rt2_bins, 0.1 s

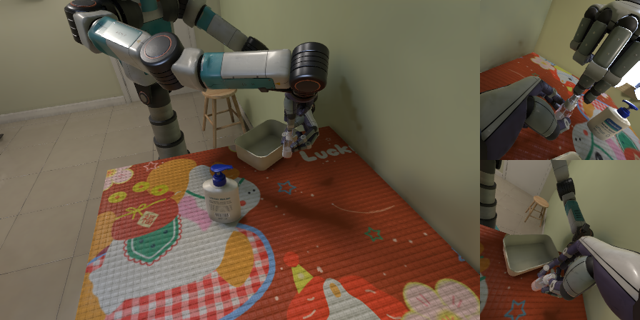R 629 -99 947, -5 3 -100, -38 92 4, 28, tips 15 26 122, 24 69 123, 6 69 122, -8 32 78, -18 32 70. L 633 -95 872, -34 -86 -39, -94 34 6, 21, tips 15 -29 122, 24 -64 122, 7 -65 122, -8 -29 64, -17 -31 56. Camera 834 -674 1319, -42 64 -64, 86 51 -6

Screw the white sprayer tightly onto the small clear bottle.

0 128 130 126 126 125 136 179 128 128 128 128 128 128 128 128 128 128 128 128 128 128 128 128 128 128 128 128 128 239 128 128 128 128 128 128 128 128 128 128 128 128 128 128 128
